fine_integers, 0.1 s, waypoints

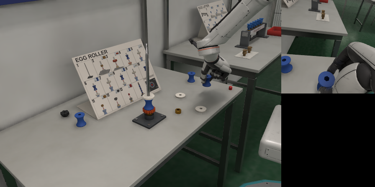R 519 -198 81, 38 -19 -91, -45 -90 0, 10, tips 21 43 176, 23 86 178, 9 62 95, -14 58 84, -30 58 76. Base. Camera 99 982 617, 52 -73 -44, -83 -56 -5
51862,-19808,8100,28915,-6781,6421,1024,2132,4284,17643,2292,8637,17820,890,6240,9491,-1399,5754,8419,-3027,5789,7613,0,0,0

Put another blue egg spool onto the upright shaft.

52507,-16006,11434,29466,-5299,6475,0,2349,6225,17068,2519,6886,17225,889,6239,9093,-1414,5816,8154,-3026,5887,7315,59,29,-1
